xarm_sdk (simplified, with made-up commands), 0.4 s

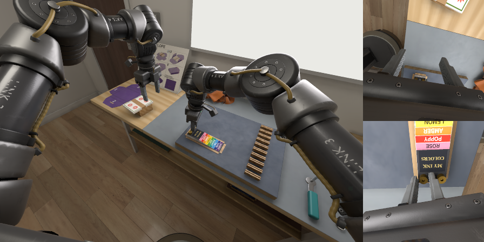R 609 23 859, 0 0 -100, -97 23 0, 23. L 654 232 999, 0 0 -100, 91 -42 0, 71. Base. Camera 131 13 1351, 71 11 -69, 15 -99 0
right.set_servo_cartesian([609.0, 23.3, 858.9, -180.0, 0.1, -103.5])
right.set_gripper_position(178)
left.set_servo_cartesian([654.0, 232.2, 999.0, 179.7, 0.0, 65.2])
left.set_gripper_position(551)
base.move(0.0, 0.0, 0.0)

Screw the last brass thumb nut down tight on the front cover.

right.set_servo_cartesian([609.1, 23.3, 858.8, -180.0, -0.2, -51.2])
left.set_servo_cartesian([654.2, 232.2, 998.7, 179.8, 0.0, 65.2])
base.move(0.1, 0.0, 0.0)
